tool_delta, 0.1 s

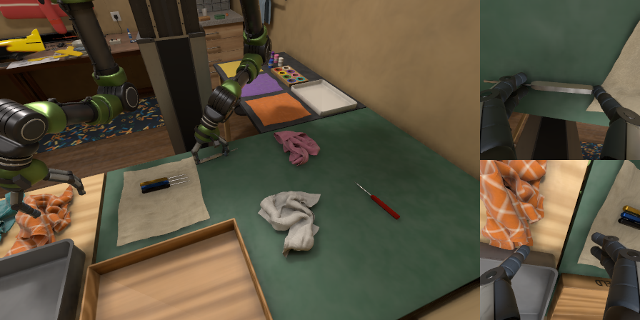R -510 468 343, 7 100 5, 78 -8 63, 95, tips 0 -56 146, 12 55 147, -12 55 146. L -135 585 624, 0 100 0, -90 0 -44, 100, tips 0 60 146, 12 -58 146, -12 -58 147. Base. Camera 600, -3 70 72, 100 4 0

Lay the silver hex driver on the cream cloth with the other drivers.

R500500500500500500499t500500500i500500500m500500500 L500500501500500500492t500495500i500505500m500505500
